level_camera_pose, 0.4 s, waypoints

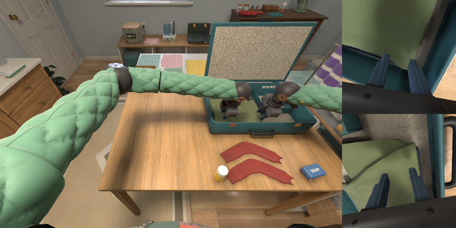R 490 603 551, 0 97 26, -1 26 -97, 35. L 289 602 552, 0 96 26, -1 26 -96, 33. Base. Head 0 48. Camera 1509, 0 74 68, 100 0 0
R623651388500597526499526403035 L572650388500596526499526404033 B500500500 E500500

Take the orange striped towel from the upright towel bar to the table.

R622635386500598520499520402041 L572634387500598520499520402041
